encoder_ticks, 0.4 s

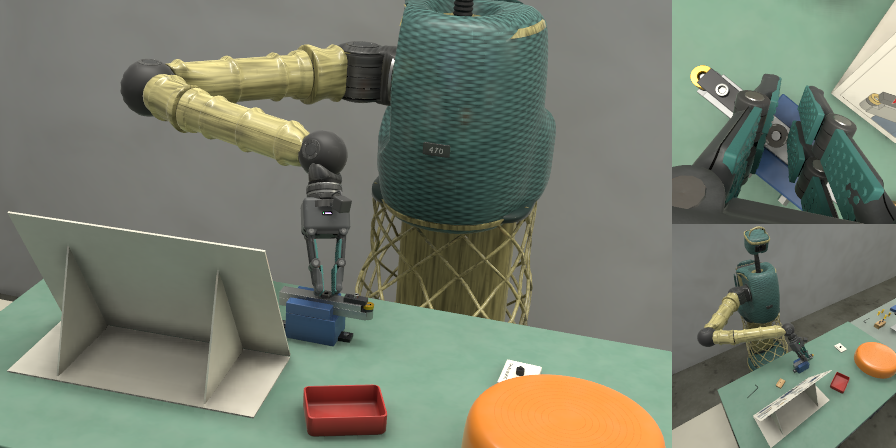R joints 93 42 87 114 65 64 52, 783 -43 106, 52 26 -82, 45 -89 0, 18. Torso joints 622. Camera 2304 463 902, -87 -28 -39, -33 94 4
3111,2530,3033,3348,2783,2779,2638,18,622

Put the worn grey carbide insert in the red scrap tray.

3128,2527,3039,3343,2805,2788,2631,0,622
